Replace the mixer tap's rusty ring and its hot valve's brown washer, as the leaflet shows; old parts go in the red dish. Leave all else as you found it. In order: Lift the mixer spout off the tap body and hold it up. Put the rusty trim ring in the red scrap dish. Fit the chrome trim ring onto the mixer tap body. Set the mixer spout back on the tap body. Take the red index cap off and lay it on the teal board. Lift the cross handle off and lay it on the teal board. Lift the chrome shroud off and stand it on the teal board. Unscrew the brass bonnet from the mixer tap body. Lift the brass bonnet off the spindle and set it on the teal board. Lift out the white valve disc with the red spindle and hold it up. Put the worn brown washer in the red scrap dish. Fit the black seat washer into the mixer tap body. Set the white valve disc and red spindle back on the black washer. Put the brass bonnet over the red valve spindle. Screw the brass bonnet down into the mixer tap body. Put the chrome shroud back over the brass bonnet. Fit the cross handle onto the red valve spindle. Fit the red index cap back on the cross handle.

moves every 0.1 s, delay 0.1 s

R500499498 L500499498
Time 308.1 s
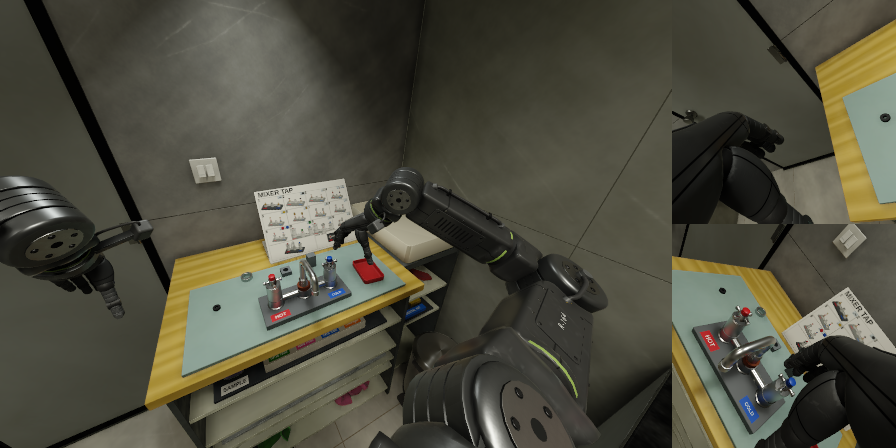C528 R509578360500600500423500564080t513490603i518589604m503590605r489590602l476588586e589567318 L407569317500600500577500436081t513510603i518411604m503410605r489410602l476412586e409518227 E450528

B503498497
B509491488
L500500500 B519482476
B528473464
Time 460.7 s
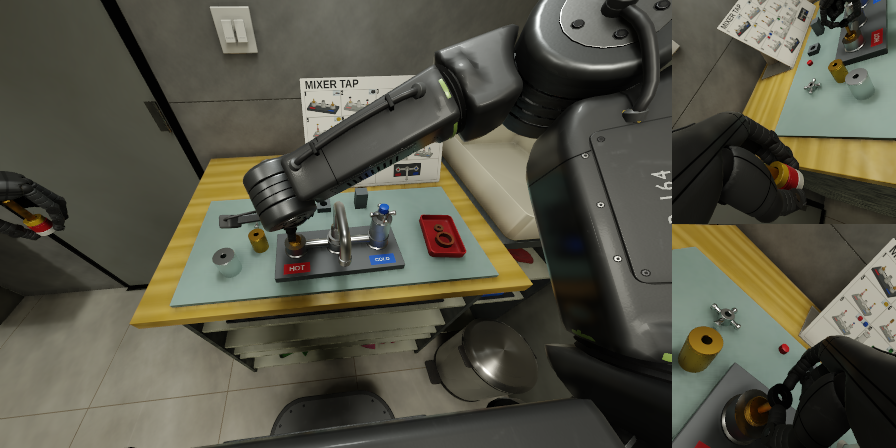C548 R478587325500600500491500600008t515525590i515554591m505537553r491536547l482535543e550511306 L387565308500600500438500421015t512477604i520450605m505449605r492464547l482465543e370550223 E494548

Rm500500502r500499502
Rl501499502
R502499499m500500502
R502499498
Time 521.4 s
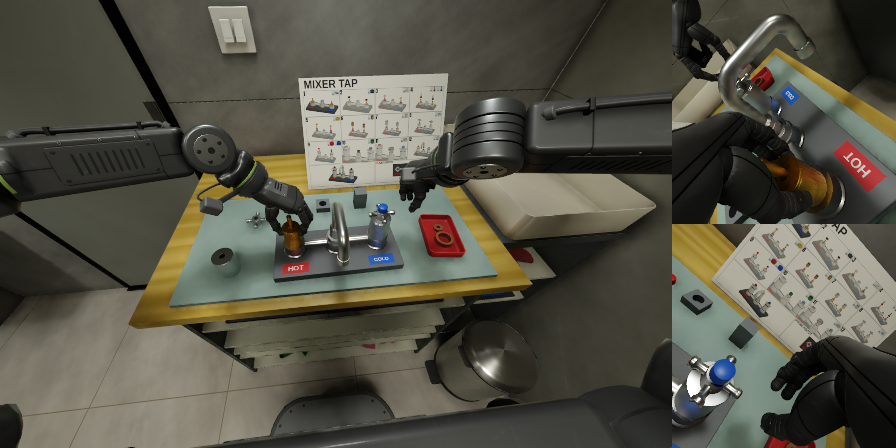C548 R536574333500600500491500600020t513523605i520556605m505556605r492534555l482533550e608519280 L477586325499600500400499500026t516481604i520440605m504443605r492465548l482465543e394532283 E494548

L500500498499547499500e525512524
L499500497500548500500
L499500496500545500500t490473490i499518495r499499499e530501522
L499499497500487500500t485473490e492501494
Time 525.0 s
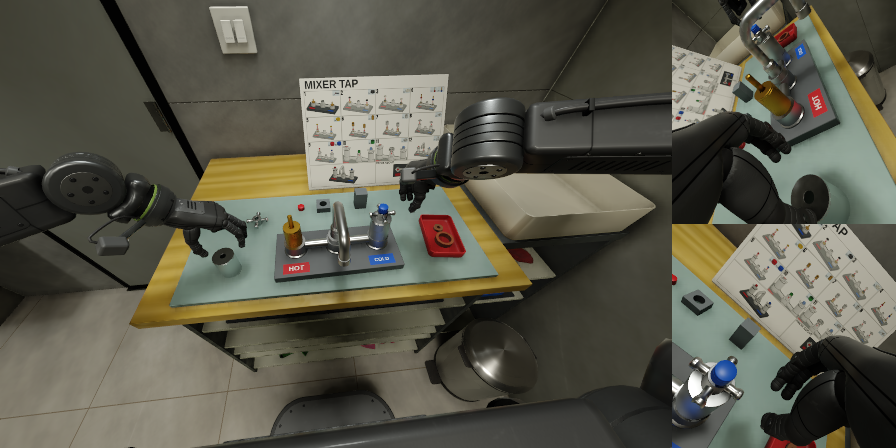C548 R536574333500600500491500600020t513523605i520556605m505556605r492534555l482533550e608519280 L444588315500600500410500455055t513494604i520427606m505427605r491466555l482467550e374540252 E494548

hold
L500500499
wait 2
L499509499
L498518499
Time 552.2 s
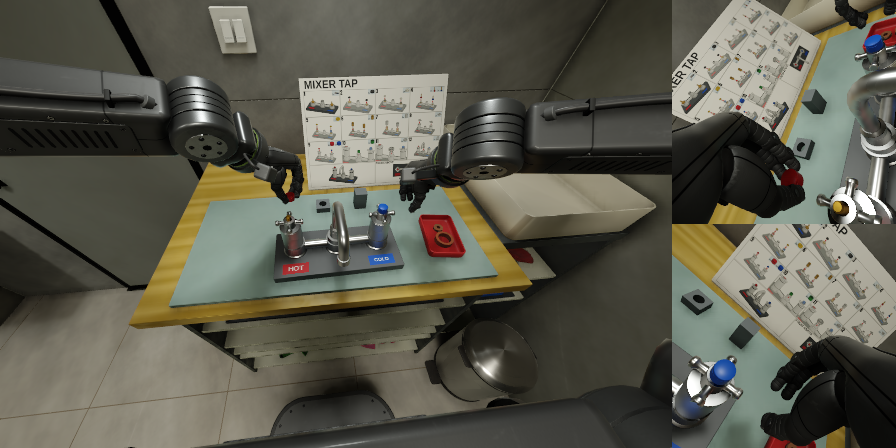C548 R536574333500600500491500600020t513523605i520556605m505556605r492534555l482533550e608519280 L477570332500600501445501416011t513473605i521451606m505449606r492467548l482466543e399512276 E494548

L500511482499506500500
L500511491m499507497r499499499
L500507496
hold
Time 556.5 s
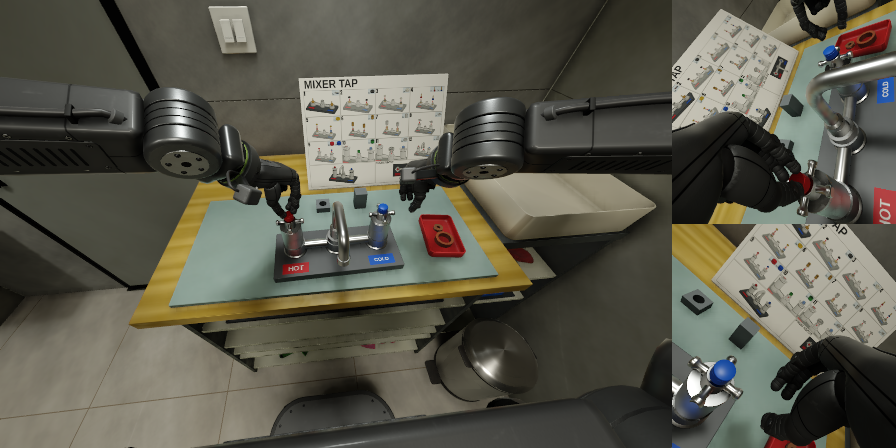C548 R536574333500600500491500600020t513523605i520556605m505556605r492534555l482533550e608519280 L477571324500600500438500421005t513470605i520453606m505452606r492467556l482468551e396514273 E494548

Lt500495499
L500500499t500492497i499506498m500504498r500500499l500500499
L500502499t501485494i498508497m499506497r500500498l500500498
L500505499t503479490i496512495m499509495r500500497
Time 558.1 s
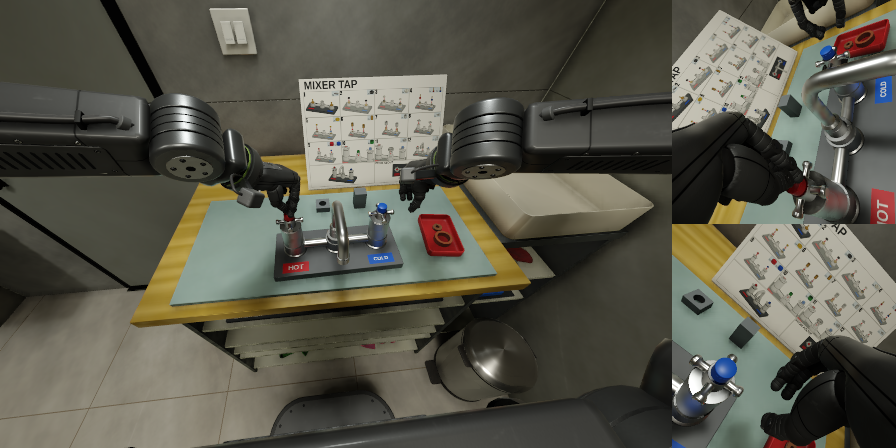C547 R536574334500600500491500600020t513523605i520556605m505556605r492534555l482533550e608519282 L477572325500600501438501421000t513458601i519462604m505460603r492466548l482466544e396514275 E494548

hold
R506498502t500494500i500506500m500506500 L498504501r499499499l500499499
R512495503t500489500i500512500m500511500 L498498501
R518493503t500486500i500514500m500514500 L497492501t502486493
R520492502 L494486501r500499500e498495493
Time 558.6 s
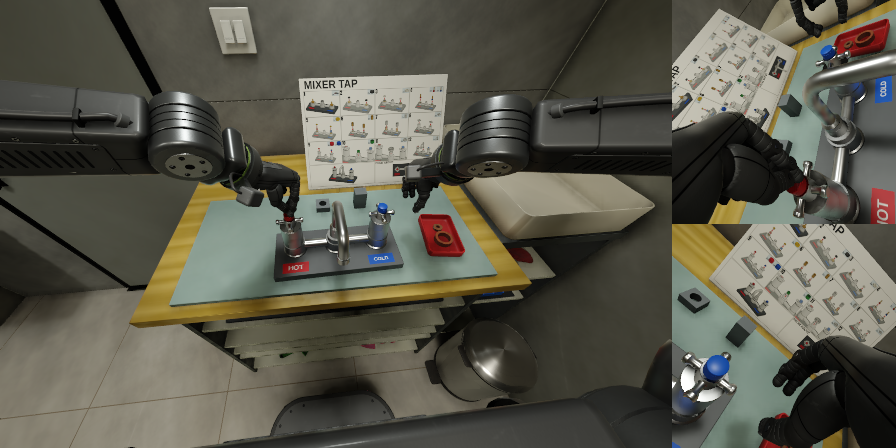C548 R539573334500600500491500600034t513516605i520563605m506563605r492534555l482533550e609520280 L477572325500600500438500421000t513458601i520462604m505460603r491465547l482465543e396514275 E494548

R521491500 L482484498t501497498i499499500m500497500r500500501l500500501e488499485
R521491499 L467484496t499518503i501483502m501482503r500501505l500501502e478506477
R521491500 L450490496t499533503i501472501m501475502l501502506e467518469
R519492501 L438496497t500534503i501475501m500478502r500501507l500501504e462527463
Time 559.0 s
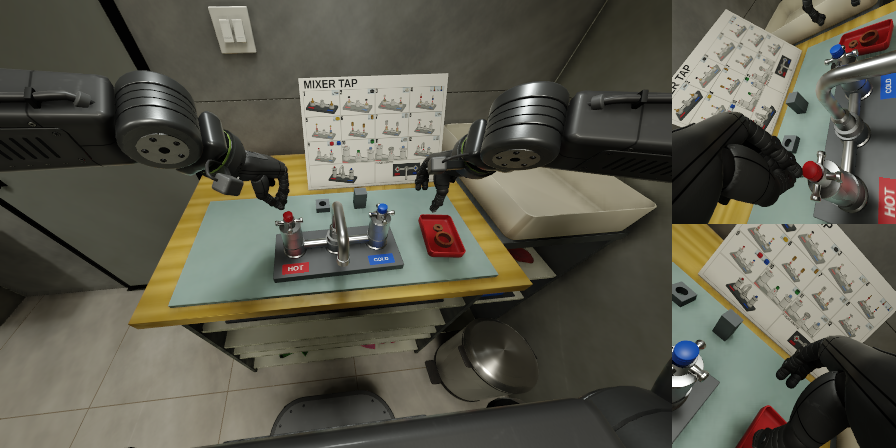C548 R545571334500600500491500600049t513508605i520570605m506571605r492534555l482533550e614523274 L471567324500600500438500421000t513463602i520453606m505451604r491465550l481465544e392514270 E494548

R513495501 L432502497t500522501i499482499m500484500e462533460
L433506497r500501503l500500501e466535460
R503499499 L445508497m500495500r500500501l500500501e475530468
L459508497e484522477
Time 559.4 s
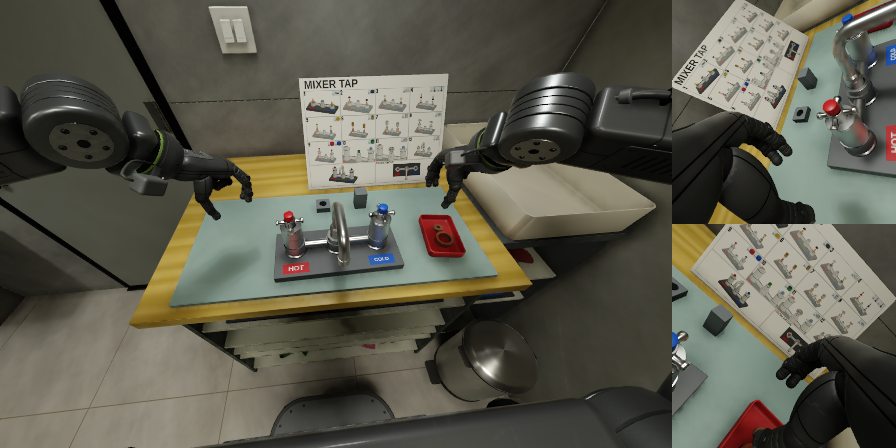C548 R550569334500600500491500600049t513508605i520570605m506571605r492534555l482533550e617526271 L450568324500600500438500421048t513491605i520430605m506431605r491466555l481466548e380523258 E494548

L476505498l501500501
hold
hold
hold
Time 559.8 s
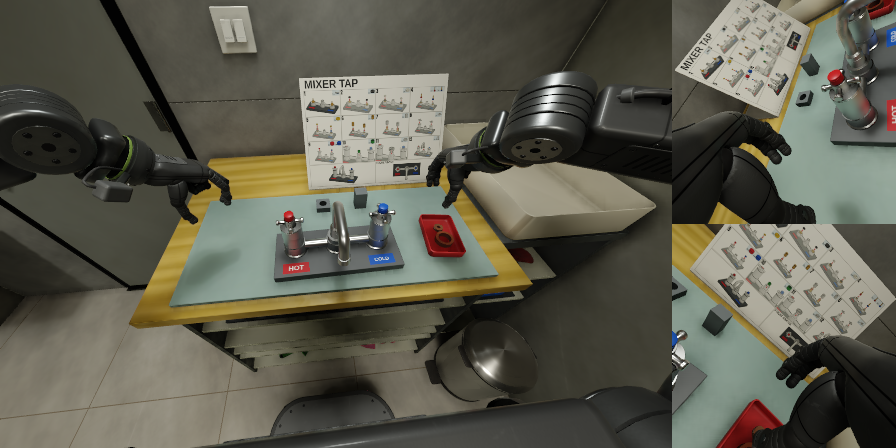C548 R550569335500600500491500600049t513508605i520570605m506571605r492534555l482533550e617526271 L442569324500600500438500421050t513492605i520429605m505430605r491466555l482466549e376529251 E494548

L500500499l500501501
hold
hold
hold
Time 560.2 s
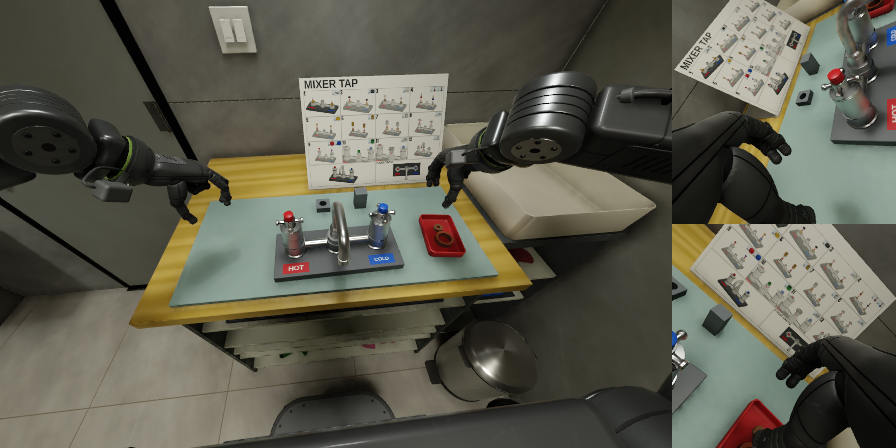C548 R550569334500600500491500600049t513508605i520570605m506571605r492534555l482533550e617526271 L442570324500600500438500421050t513492605i520429605m505430605r491466555l482467550e376529251 E494548

hold
hold
hold
hold
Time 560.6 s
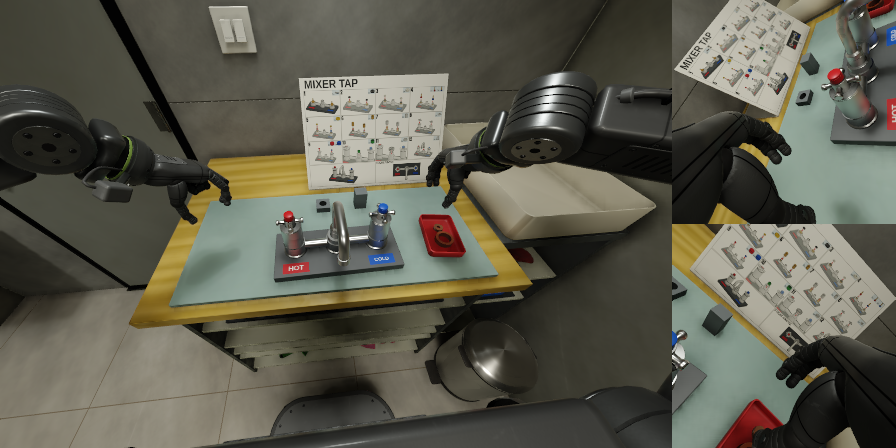C548 R550569334500600500491500600049t513508605i520570605m506571605r492534555l482533550e617526271 L442570324500600500438500421050t513492605i520429605m505430605r491466555l482467550e376529251 E494548

done
